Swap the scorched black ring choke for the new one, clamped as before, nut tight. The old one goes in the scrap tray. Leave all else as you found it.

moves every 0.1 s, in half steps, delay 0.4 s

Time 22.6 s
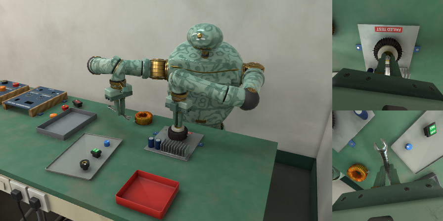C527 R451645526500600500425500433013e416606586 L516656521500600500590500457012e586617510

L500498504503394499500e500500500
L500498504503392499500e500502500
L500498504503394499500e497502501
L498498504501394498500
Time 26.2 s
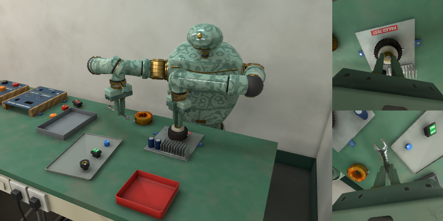C527 R451644526500600500425500433013e416607586 L516656522500600500555500417020e588602511

L502498501499604502500
L502500501500606500500
L499498502500606500500
L499498502499604502500
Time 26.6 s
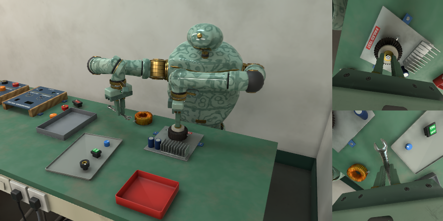C527 R451645526500600500425500433013e416607586 L516656522500600500478500402020e588598512

L502498501499604502500
L502498501497606501500
L499498502497598501500
L499500502500560500500
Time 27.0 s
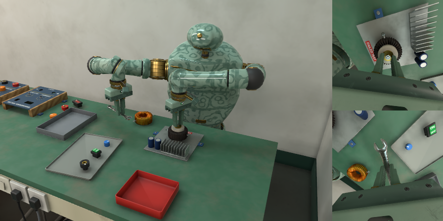C527 R451645526500600500425500433013e416606586 L516656522500600500415500448020e588596513

L500500500500522500500
hold
hold
L501498503500498500480
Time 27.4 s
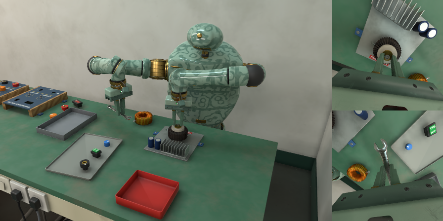C527 R451645526500600500425500433013e416606586 L516656522500600500403500523020e588593514

hold
L499498502
hold
L497498501500494500500
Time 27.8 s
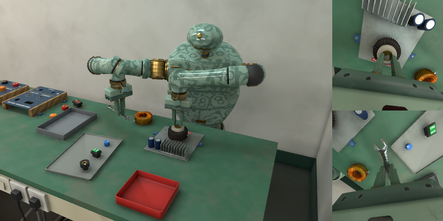C527 R451644526500600500425500433013e416606586 L516656522500600500405500532020e588593514

L497498501500456500500
L497498501502416501500
L497498501502398501500e501518494
L499498502500394500500
